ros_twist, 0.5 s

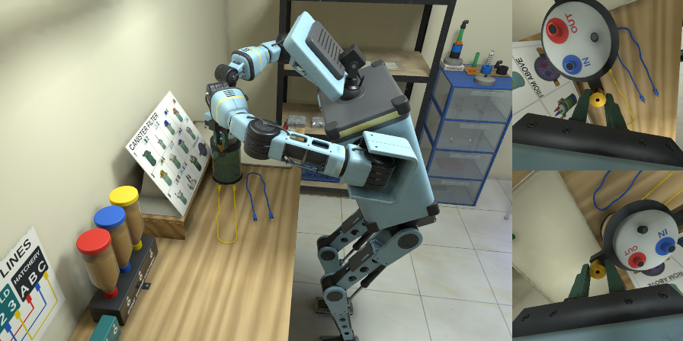R 533 -235 206, 0 0 -100, 37 93 0, 27. L 544 -66 208, 0 0 -100, -82 58 0, 26. Base. Camera 354 1196 977, 4 -82 -57, -100 -5 0

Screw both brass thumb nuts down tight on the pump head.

right_twist: {linear: {x: 0.001, y: 0.002, z: -0.002}, angular: {x: 0.00, y: 0.00, z: -1.61}}
right_gripper: {position: 0.014}
left_twist: {linear: {x: -0.001, y: 0.001, z: 0.000}, angular: {x: 0.01, y: 0.01, z: -1.60}}
left_gripper: {position: 0.014}
cmd_vel: {linear: {x: 0.000, y: 0.000}, angular: {z: 0.000}}
